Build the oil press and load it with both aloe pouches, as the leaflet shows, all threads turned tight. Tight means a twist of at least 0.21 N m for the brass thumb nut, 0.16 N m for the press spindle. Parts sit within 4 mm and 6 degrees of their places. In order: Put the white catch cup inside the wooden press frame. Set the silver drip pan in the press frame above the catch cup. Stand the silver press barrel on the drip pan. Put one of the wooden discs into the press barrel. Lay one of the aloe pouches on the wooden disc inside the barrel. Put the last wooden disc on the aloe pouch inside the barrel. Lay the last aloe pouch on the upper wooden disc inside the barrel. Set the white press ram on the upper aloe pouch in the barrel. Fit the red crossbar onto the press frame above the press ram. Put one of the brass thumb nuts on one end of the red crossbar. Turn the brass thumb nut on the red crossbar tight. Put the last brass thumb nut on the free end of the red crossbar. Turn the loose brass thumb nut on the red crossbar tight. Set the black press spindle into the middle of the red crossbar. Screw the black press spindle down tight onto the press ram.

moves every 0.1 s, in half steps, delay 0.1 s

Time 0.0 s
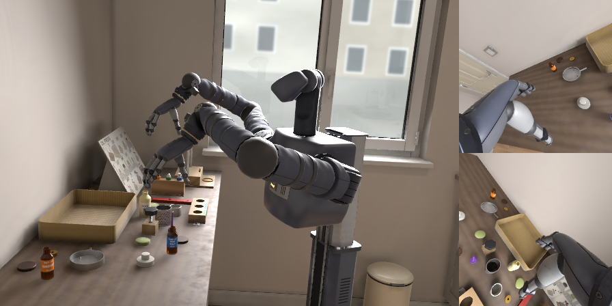C512 R441578690500600500407500462096t515488623i521606624m504606625r487607622l472604602e525561738 L459591568500600500593500537096t515512623i521394624m504394625r487393622l472396602e517556505

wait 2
Ri501500500r500489501l500498501
Ri502500500m501500500r500458494l502476507
Rm502500500r502437467l506446496
Rm502500500r503451448l507440468
Ri501500500r502479458l505463455
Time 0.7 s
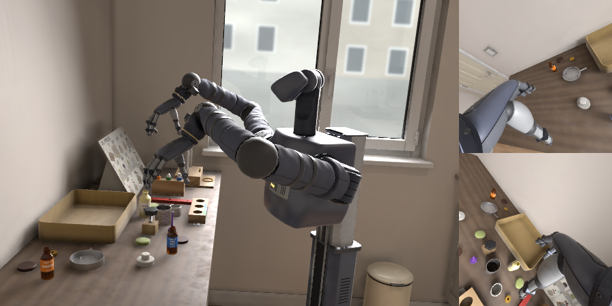C512 R441578690500600500407500462096t515488623i523605624m505606625r489549601l476560605e525561738 L459591568500600500593500537096t515512623i521394624m504394625r487393622l472396602e517556505

Rl501490466
hold
Rr500500498l500502495
Rr500500498l500501497 B500500502
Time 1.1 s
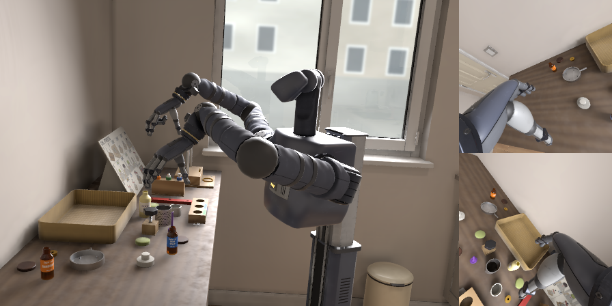C512 R441578690500600500407500462096t515488623i524605624m506606625r490539570l478538562e525561738 L459591568500600500593500537096t515512623i521394624m504394625r487393622l472396602e517556505

Rr500500498l501500498 B500500509
Rr500500498 B500500519
B500500528
R499498496 L501500496 B500500536
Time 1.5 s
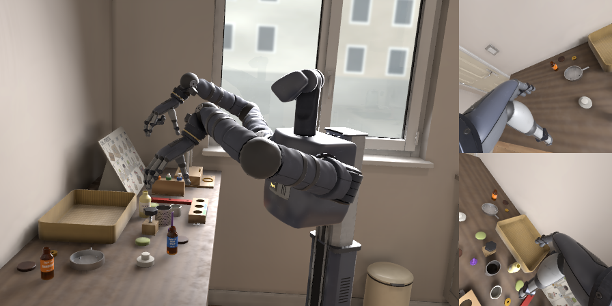C512 R438578685500600500409500459096t515488623i524605624m506606625r490539568l479539560e519561736 L460591564500600500591500541096t515512623i521394624m504394625r487393622l472396602e522556502

Rr500501499 B500500544
R500500497 B500500552
B500500558
L500500497 B500500564
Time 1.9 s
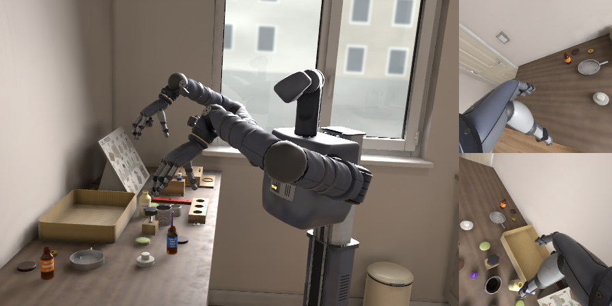C512 R429578665500600500415500447096t515488623i524605624m506606625r490540567l479539560e501561726 L469591548500600500585500553096t515512623i521394624m504394625r487393622l472396602e540556496

B500500569
B500500574
R500500497 L503500500 B500500577
L503500500 B500500579
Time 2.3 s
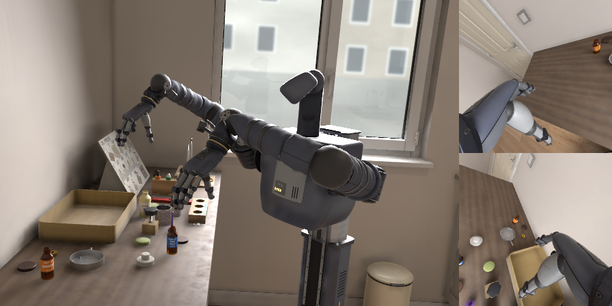C512 R421578633500600500429500430096t515488623i524605624m506606625r490540567l479539560e477561707 L485591527500600500571500570096t515512623i521394624m504394625r487393622l472396602e567556491

B500500581
R503498500 B500500581
B500500581
B500500579
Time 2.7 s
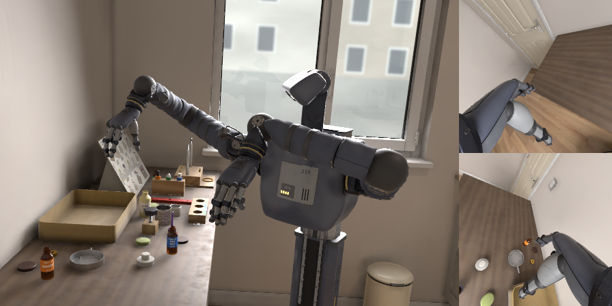C512 R421578595500600500448500414096t515488623i524605624m506606625r490540567l479539560e457561681 L509591508500600500552500586096t515512623i521394624m504394625r487393622l472396602e597556493

B500500576
B500500572
B500500568
B500500562
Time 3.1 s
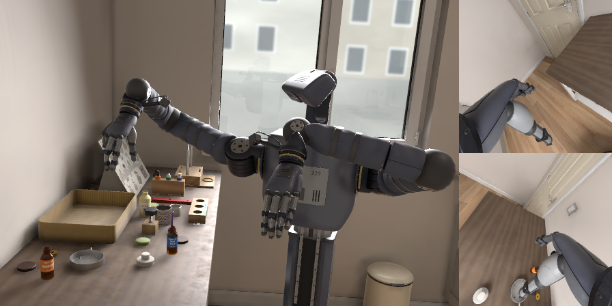C512 R429578561500600500469500405096t515488623i524605624m506606625r490540567l479539560e445561653 L534591497500600500531500595096t515512623i521394624m504394625r487393622l472396602e623556502

R500500503 B500500556
B500500549
B500500541
R499500501 L499498501 B500500532
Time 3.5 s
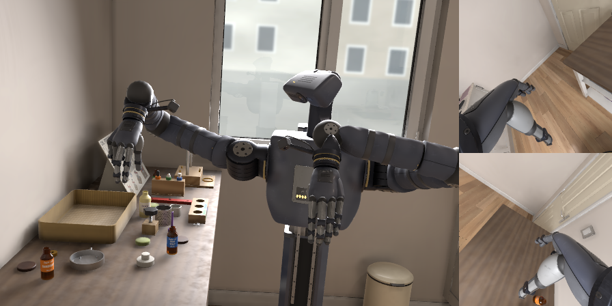C512 R440578538500600500485500401096t515488623i524605624m506606625r490540567l479539560e440561634 L554591492500600500515500599096t515512623i521394624m504394625r487393622l472396602e639556511

B500500524
L497500500 B500500515
R497500503 L496500501 B500500507
B495500501
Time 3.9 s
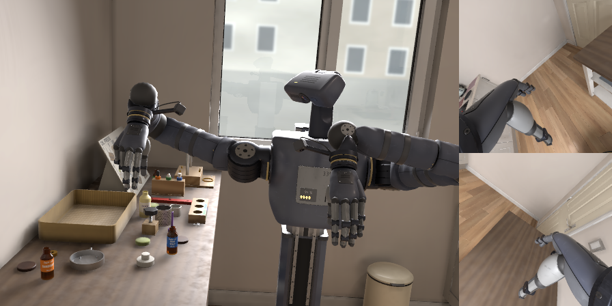C512 R445578530500600500492500400096t515488623i524605624m506606625r490540567l479539560e440561627 L562591491500600500508500600096t515512623i521394624m504394625r487393622l472396602e644556514

B485500499
L501498504 B473500499
B462500500
B453500500
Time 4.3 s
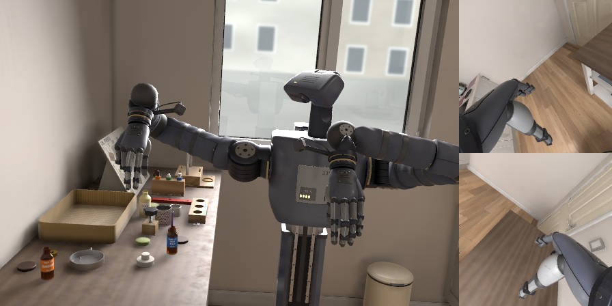C512 R445579537500600501492501400096t515488623i524605624m506606625r490540567l479539560e441561638 L562592498500600501508499600096t515512623i521394624m504394625r487393622l472396602e645556525

B446500499
B440500499
B436500500
B435500500
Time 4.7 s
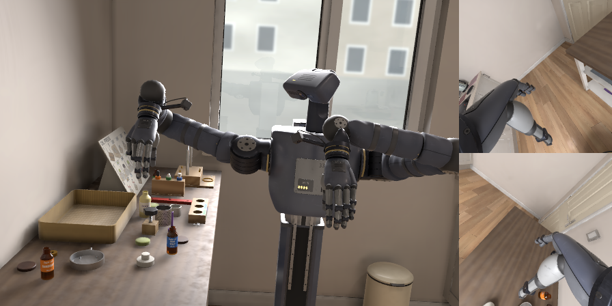C512 R447579563500600500492500400096t515488623i524605624m506606625r490540567l479539560e443561664 L564591523500600500509500600096t515512623i521394624m504394625r487393622l472396602e647556551

B436500500
R501498501 B439500500
B444500500
B451500499
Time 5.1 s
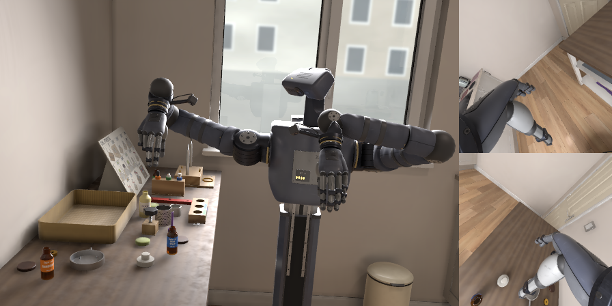C512 R450578591500600500492500400096t515488623i524605624m506606625r490540567l479539560e445561691 L567591552500600500509500600096t515512623i521394624m504394625r487393622l472396602e649556577

B460500499
B470500500
B481500500
hold
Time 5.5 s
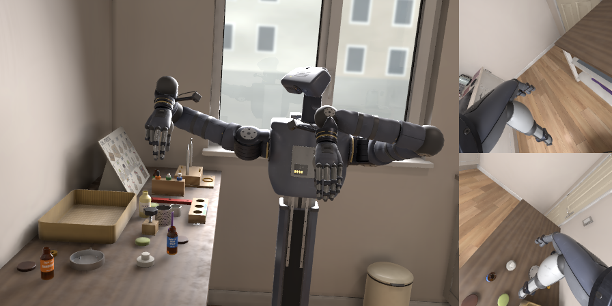C512 R451578608500600500491500400096t515488623i524605624m506606625r490540567l479539560e446561705 L568591568500600500509500600096t515512623i521394624m504394625r487393622l472396602e650556591

B499500497
B501500492
B501500485
B500500478
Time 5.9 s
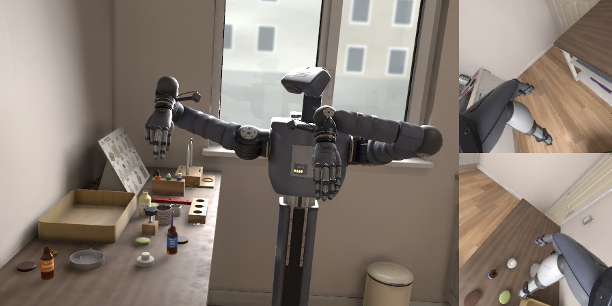C512 R450579609500600500490500401096t515488623i524605624m506606625r490540567l479539560e447561708 L566592568500600500510500599096t515512623i521394624m504394625r487393622l472396602e648556590

B499500472
B500500466
R499500501 L497500500 B500500461
B500500455
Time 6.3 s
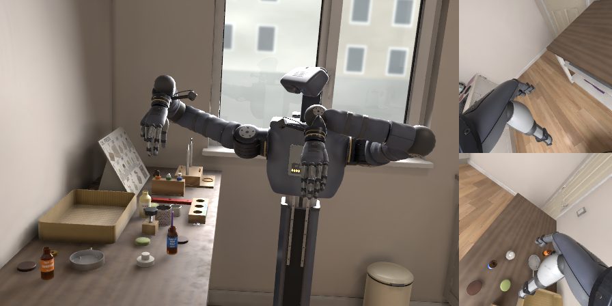C512 R443578622500600500481500402096t515488623i524605624m506606625r490540567l479539560e449561721 L555591570500600500519500598096t515512623i521394624m504394625r487393622l472396602e638556583

B500500450
B500500446
B500500441
B500500437
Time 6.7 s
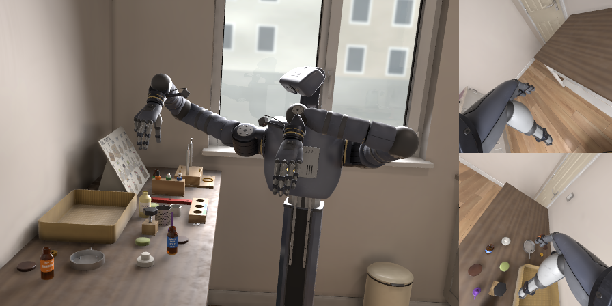C512 R434578644500600500466500406096t515488623i524605624m506606625r490540567l479539560e456561742 L536591576500600500534500594096t515512623i521394624m504394625r487393622l472396602e619556575

B500500433
B500500429
R500500503 B500500425
B500500423
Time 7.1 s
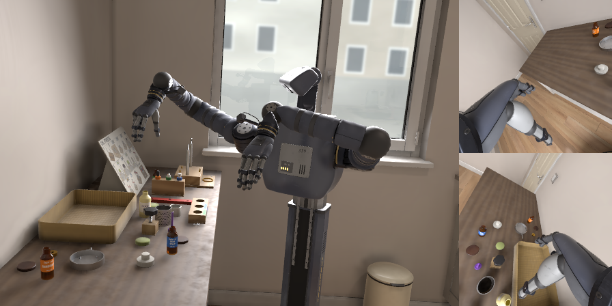C512 R427578676500600500447500415096t515488623i524605624m506606625r490540567l479539560e470561768 L513591587500600500553500585096t515512623i521394624m504394625r487393622l472396602e593556569

B500500421
B500500419
L500500500 B500500417
B500500416
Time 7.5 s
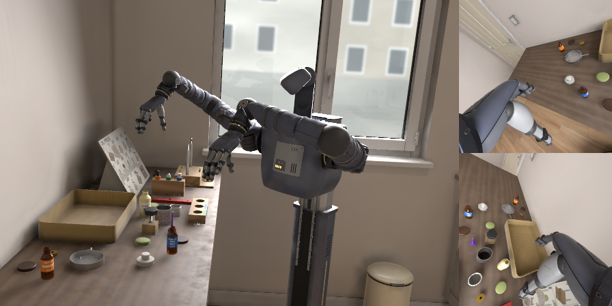C512 R428578713500600500428500431096t515488623i524605624m506606625r490540567l479539560e493561792 L490591606500600500572500569096t515512623i521394624m504394625r487393622l472396602e563556570

B500500415
L501500501 B500500415
B500500416
B500500417
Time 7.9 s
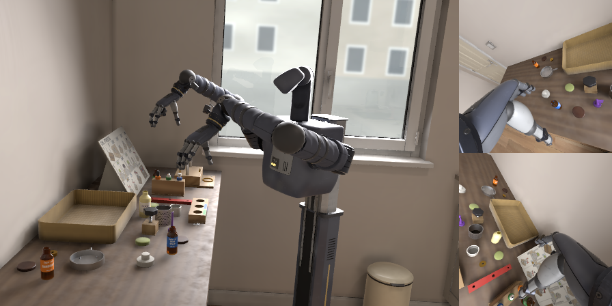C512 R439578751500600500413500452096t515488623i524605624m506606625r490540567l479539560e522561811 L471591632500600500588500548096t515512623i521394624m504394625r487393622l472396602e533556578

B500500418
B500500419
B500500422
B500500425
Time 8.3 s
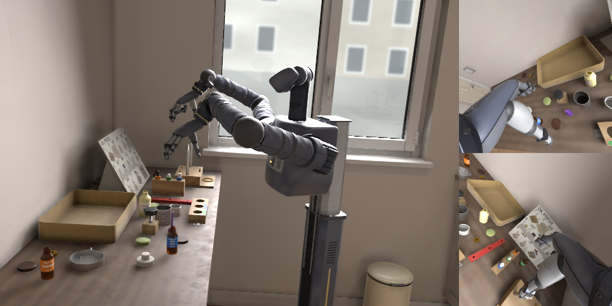C512 R459578784500600500403500475096t515488623i524605624m506606625r490540567l479539560e553561821 L460591661500600500597500525096t515512623i521394624m504394625r487393622l472396602e507556593

B500500428
B500500431
B500500435
B500500439
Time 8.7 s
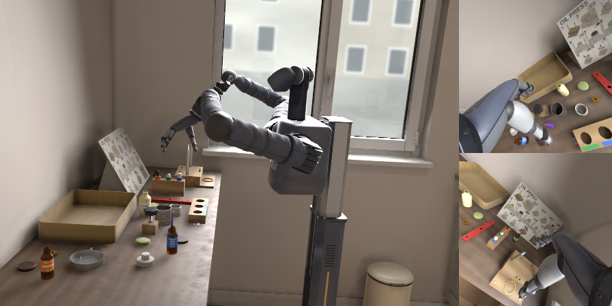C512 R482578808500600500400500496096t515488623i524605624m506606625r490540567l479539560e581561824 L457591687500600500600500504096t515512623i521394624m504394625r487393622l472396602e488556610

B500500444
L500500497 B500500449
B500500454
R499500496 B500500459
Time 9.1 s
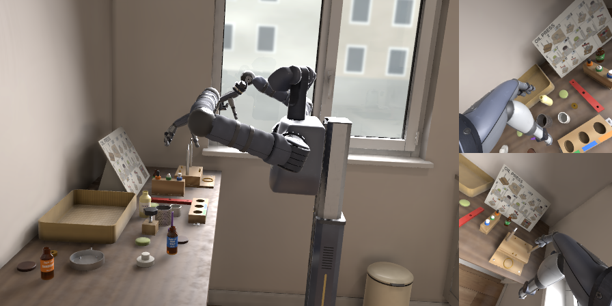C512 R503578823500600500401500513096t515488623i524605624m506606625r490540567l479539560e602561822 L458591708500600500599500487096t515512623i521394624m504394625r487393622l472396602e476556626

B500500465
B500500471
L500500497 B500500477
R499498499 B500500482
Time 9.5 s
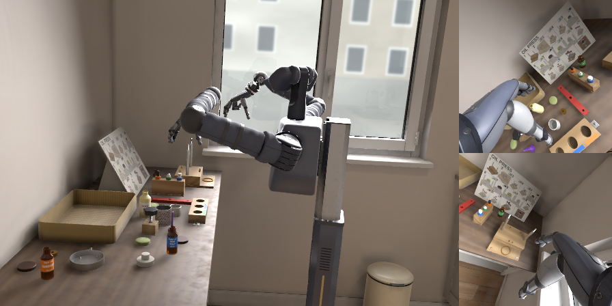C512 R517579829500600500403500523096t515488623i524605624m506606625r490540567l479539560e614561819 L460591720500600500597500477096t515512623i521394624m504394625r487393622l472396602e470556635

B500500489
R497500500 B500500495
L499500499
R499500499
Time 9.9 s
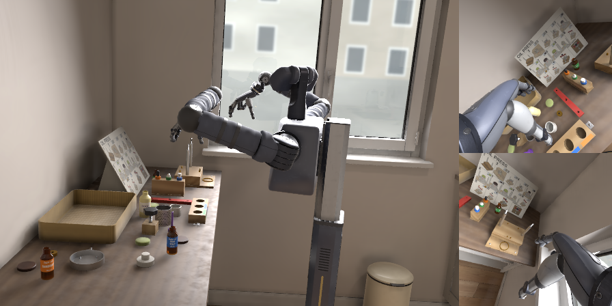C512 R520578831500600500403500526096t515488623i524605624m506606625r490540567l479539560e617561819 L461591723500600500597500474096t515512623i521394624m504394625r487393622l472396602e469556638

hold
hold
hold
L497504483
L493508462
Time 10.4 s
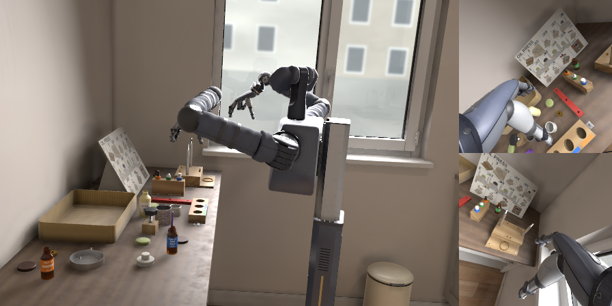C512 R520578831500600500403500526096t515488623i524605624m506606625r490540567l479539560e617561819 L461591723500600500597500474096t515512623i521394624m504394625r487393622l472396602e469556636

L488512436
L482516416
L481518404
L481520398e525522397
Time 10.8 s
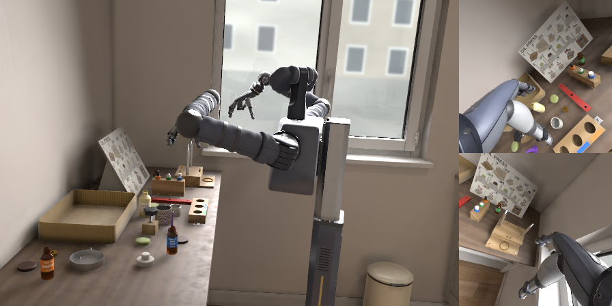C512 R520578831500600500403500526096t515488623i524605624m506606625r490540567l479539560e617561819 L458594708500600500597500474096t515512623i521394624m504394625r487393622l472396602e471561619

L481520398
L481520398
L480520399
L480520399
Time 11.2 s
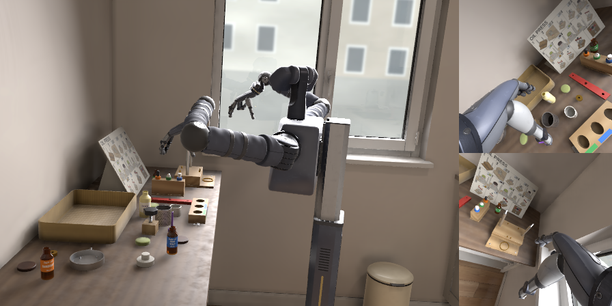C512 R520578831500600500403500526096t515488623i524605624m506606625r490540567l479539560e617561819 L454599685500600500597500474096t515512623i521394624m504394625r487393622l472396602e479568596

L481520398
L482520399
L482518405
L484516415
